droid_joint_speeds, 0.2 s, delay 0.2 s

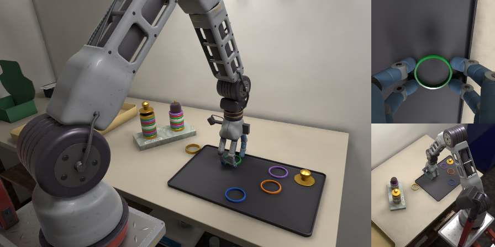R joints 15 39 115 1 26 -14, 767 -126 18, 0 0 -100, 100 -2 0, 47, tips 18 -31 147, 18 31 146, -18 31 146, -18 -31 146. Torso joints 406. Base. Camera 60 -411 524, 75 49 -44, 52 -85 -7

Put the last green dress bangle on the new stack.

[0.00, 0.00, 0.00, 0.00, 0.00, 0.00, 0.76, 0.000, 0.012, -0.002, 0.000, -0.014, -0.004, 0.000, -0.014, 0.000, 0.000, 0.008, -0.002, 0.000, 0.000, 0.000, 0.00]
